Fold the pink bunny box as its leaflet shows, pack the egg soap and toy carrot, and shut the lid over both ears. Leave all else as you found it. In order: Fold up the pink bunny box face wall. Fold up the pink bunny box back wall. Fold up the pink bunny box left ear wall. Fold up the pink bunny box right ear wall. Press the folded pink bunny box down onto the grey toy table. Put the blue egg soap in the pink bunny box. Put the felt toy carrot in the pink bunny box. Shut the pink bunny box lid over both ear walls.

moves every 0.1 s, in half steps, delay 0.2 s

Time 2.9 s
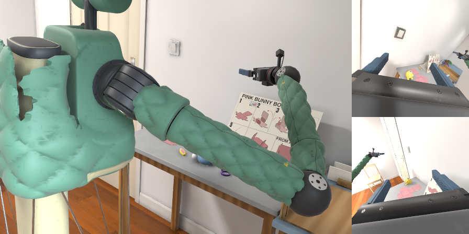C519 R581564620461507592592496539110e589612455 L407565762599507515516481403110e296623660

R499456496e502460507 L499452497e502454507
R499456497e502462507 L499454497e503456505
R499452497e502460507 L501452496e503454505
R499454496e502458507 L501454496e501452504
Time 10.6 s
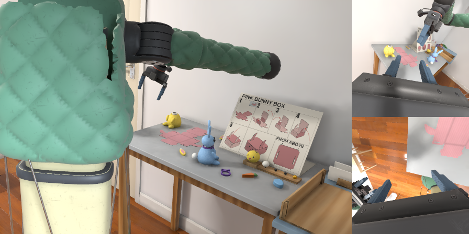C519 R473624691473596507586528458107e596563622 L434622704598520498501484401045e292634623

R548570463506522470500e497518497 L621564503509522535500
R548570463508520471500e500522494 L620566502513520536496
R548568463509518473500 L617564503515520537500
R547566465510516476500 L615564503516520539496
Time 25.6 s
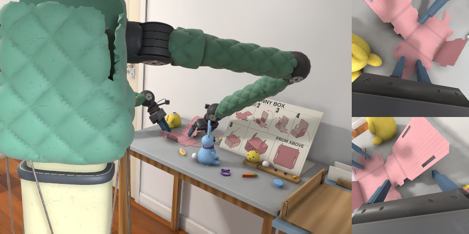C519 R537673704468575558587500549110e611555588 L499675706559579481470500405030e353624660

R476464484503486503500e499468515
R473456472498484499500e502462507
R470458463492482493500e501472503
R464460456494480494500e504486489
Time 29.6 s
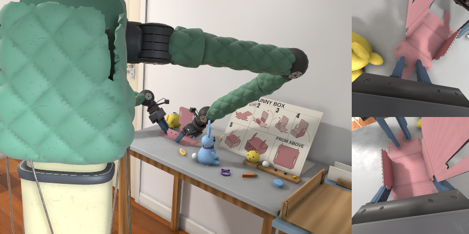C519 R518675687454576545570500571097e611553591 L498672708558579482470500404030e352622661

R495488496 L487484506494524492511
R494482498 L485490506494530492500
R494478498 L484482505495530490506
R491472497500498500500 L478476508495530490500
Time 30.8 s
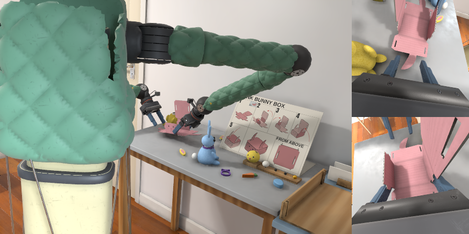C519 R514663688453577544568500574097e612549588 L486668712554567449432499427053e355619664

L514504484
R495496496500500500496 L520482477
R495496496500500500509 L520470479
R496498499 L511466485
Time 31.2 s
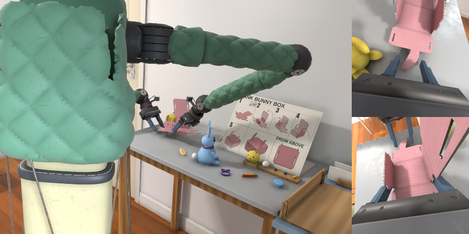C519 R513662687453577543568500574096e612549588 L488672709554567449432499427053e356621663

R496498499 L504472493
L499474497
L499474497
L499472496
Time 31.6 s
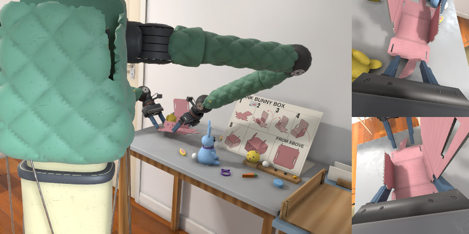C519 R513662688453577543568500574097e612549588 L490666707554567449432499426053e355620664

L504470493
L508470490
L513474485
L515480482
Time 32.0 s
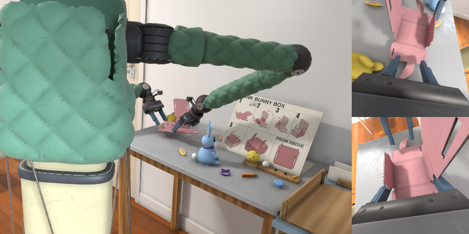C519 R513662688453577543568500574097e612549588 L491661706554567449432499426053e355618665

L517484480
L517490480
L514496484
L511498485
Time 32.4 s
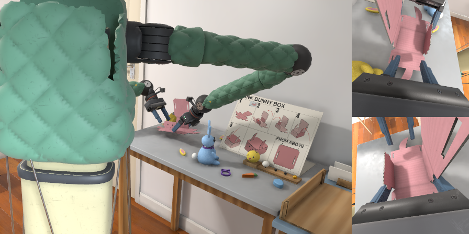C519 R513662687453577543568500574097e612549588 L495658703554567449432499427053e356618665

L511498487
L508496488
L505498491e518508496
L504498493
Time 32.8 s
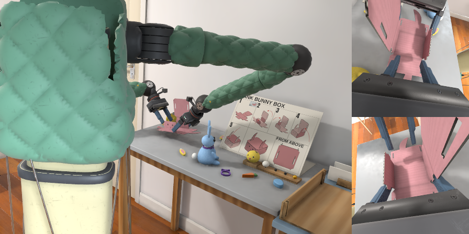C519 R513662688453577543568500574097e612549588 L497658701554567449432499427053e358618665

L504498493
L502494494
L502496494
L502496494
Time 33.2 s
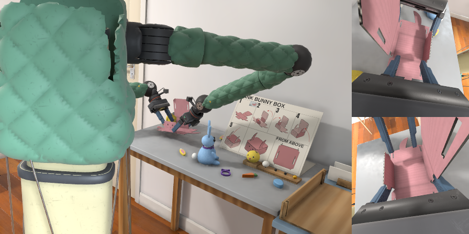C519 R513662688453577543568500574097e612549588 L498658700554567449432499427053e358619664

hold
L499498496
hold
hold
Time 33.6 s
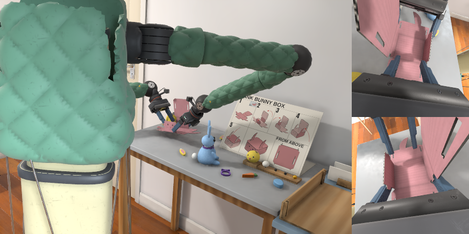C519 R513662688453577543568500574097e612549588 L499658699554567449432499427053e359620664

L498496499
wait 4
R495498496 L497496497
R493496496 L494496498
hold
hold
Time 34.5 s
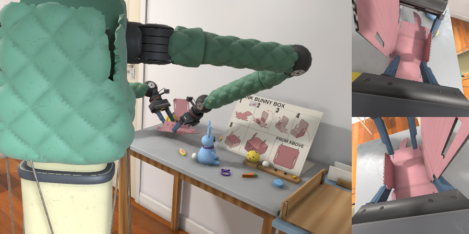C519 R513662687453577543568500574097e612549588 L499658699554567449432499426053e359620664

hold
L501496496
hold
hold
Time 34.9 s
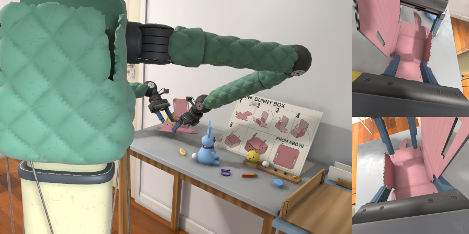C519 R513661687453577543568500574097e612549588 L499658699554567449432499427053e359620664

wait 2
L499496496
hold
R497498497
L499498497
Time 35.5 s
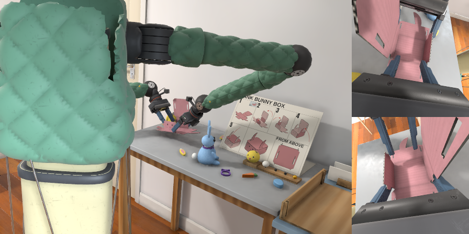C519 R513661687453577543568500574097e612549588 L499658698554567449432499426053e359620664

hold
hold
hold
L499496497
L501496496
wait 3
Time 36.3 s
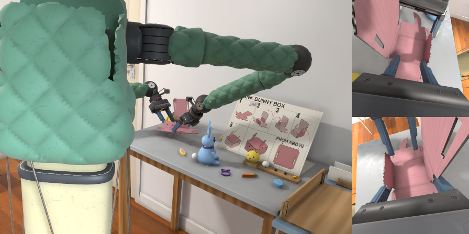C519 R513661687453577543568500574097e612549588 L500658698554567449432499427053e359620664

hold
L499496496
hold
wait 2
R496494499 L475502519496498492500
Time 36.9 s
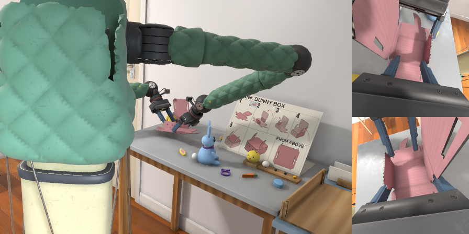C519 R513661687453577543568500574097e612549588 L500658698554567449432499426053e359620664

R496490499502500501500 L453508541492498487500
R494484500505500504500 L435510556491498489500
R493482502508500507500 L439508556494500492500
R494486504511500512500 L451516545502500501500
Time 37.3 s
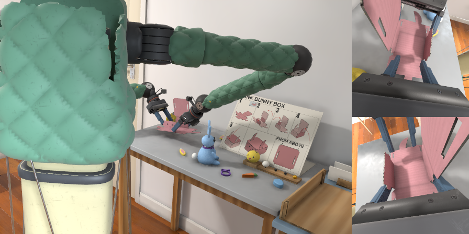C519 R513660688452575545568500574097e612549587 L492660705558561447433500426053e355622662

R492490506514500515500 L470528528508500507500
R492494506512500515500 L484536516509500509500
R491498503509500509500 L493540508508500509500
L506526496
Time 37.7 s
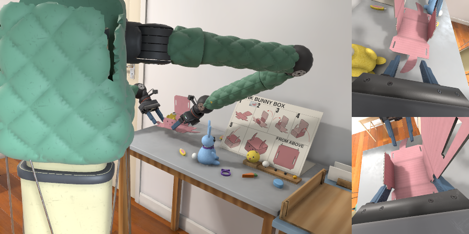C519 R512658689445567550568500574097e613550585 L485666712557565449433500426053e353620663

L514506484
L518484477
L518470477
L513466485
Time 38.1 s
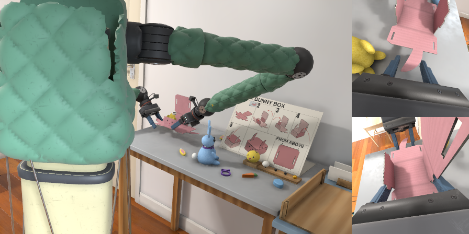C519 R512658690444565551568500574097e613551584 L487669711555567450433500426053e354621663

L504470493
L499476497
L499476497
L501472496
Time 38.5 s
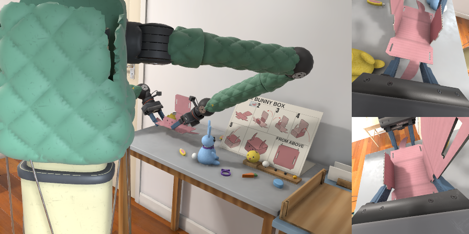C519 R512658690444565551568500574097e613551584 L489663709555567450433500426053e354619664

L503468492
L508470488
L514474484
L517478480
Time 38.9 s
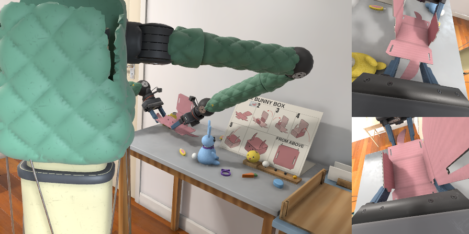C519 R512658690444565551567500574097e613551584 L490658708555567450433500426053e353618665

L517484480
L516490482
L515496482
L514500484
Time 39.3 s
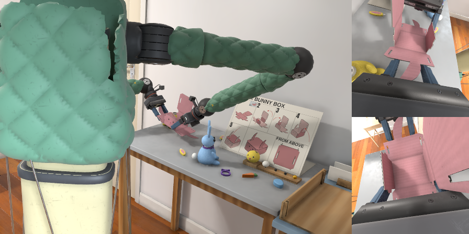C519 R512658689444565551568500574097e613551584 L494655705555567450433500426053e355617666

L515500482
L511498487
L510496489
L508494490
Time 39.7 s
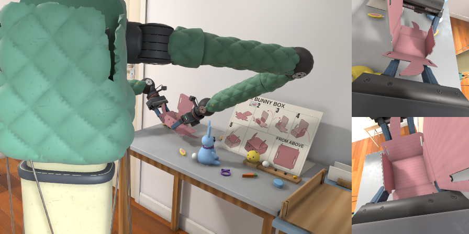C519 R512658690444565552568500574097e613551584 L496655702555567450433500426053e356618665

hold
L503496492
hold
L504498493
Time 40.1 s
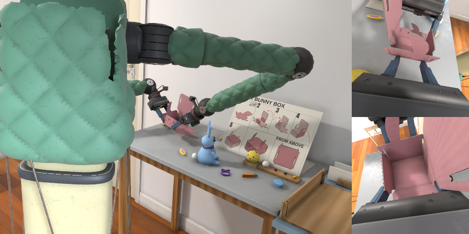C519 R512658690444565551568500574097e613551584 L498655701555567450433500426053e357618665

hold
L502498494
L499496496
hold
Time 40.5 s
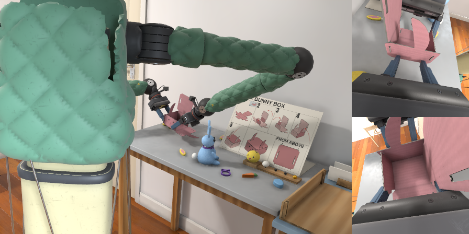C519 R512658689444565551568500574097e613551584 L499655700555567450433500426053e358618665

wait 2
L490478505500500500505
L484456511502500501521
L482440515503500503500
L489436509506500506536e506470519
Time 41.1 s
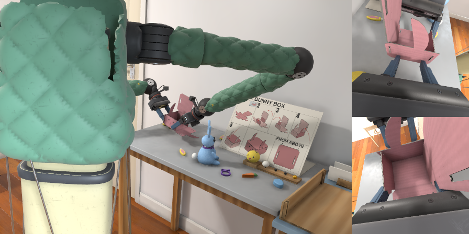C519 R512658690444565551567500574097e613551585 L498652701555567450433500426054e356616666

L498438499508498509500
L509442491509498509515
L524462479509500509500
L534488467506500506500
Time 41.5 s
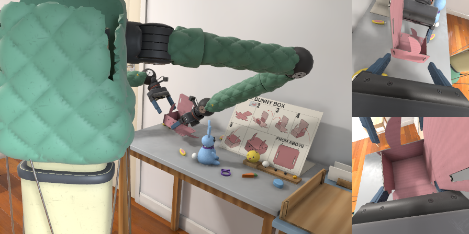C519 R511658690444565551568500574097e613551584 L497640702552572454434500425109e355610670

L535510465503500503500
L529524470
L523530476
L516530482
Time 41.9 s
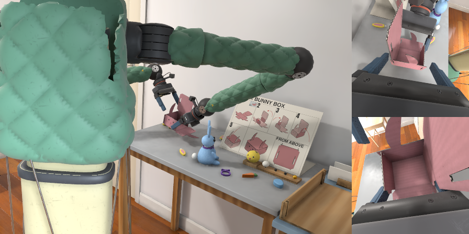C519 R512658690444565551568500574097e613551585 L504640696549576457434500425110e360609671

L514532484
L514530484500500500497
L509520486
L503508492500500500497
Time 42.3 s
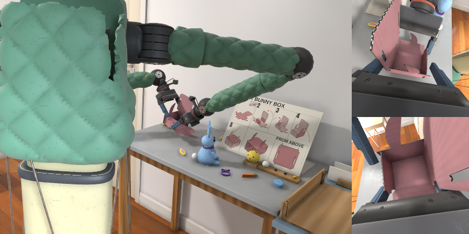C519 R511658690444565551568500574097e613551585 L508647693549575457434500425107e364612669

L499500497
L498498499500500500497
hold
L499496497502500501497
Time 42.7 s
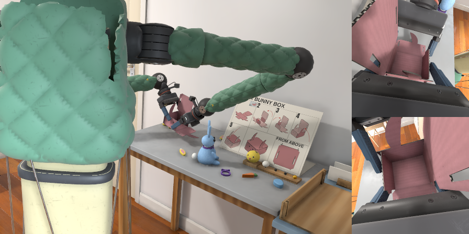C519 R512658690444565551568500574097e613551584 L509649692549575456433500425101e364613668

L499496497
L499496497500500500497
hold
L496496499501500498497
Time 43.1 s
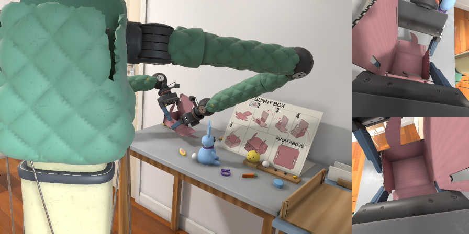C519 R512658690444565551568500574097e613551585 L509649692549576457433500425096e364613669

hold
L497498497500500500500
R495498496499500502513
hold
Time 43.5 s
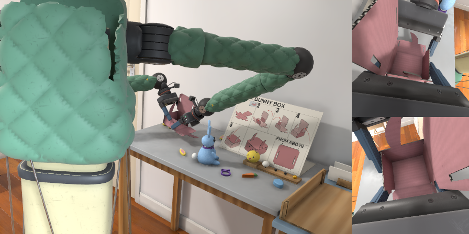C519 R512658690444565552567500574097e613551584 L509649692549576457434501425095e364613668

R494498498500500500500
R493500496
hold
hold
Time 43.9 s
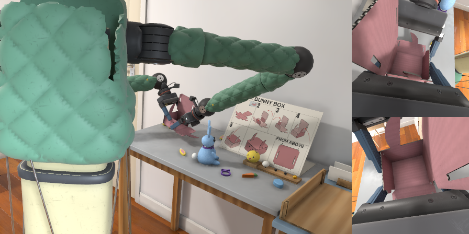C519 R512658690443565551567500574110e613550585 L509649692549576457434500425095e364613668

R496496492
R512488477
R530478460e511474461
R540470450e513482437
R541472448500500500497e511490428
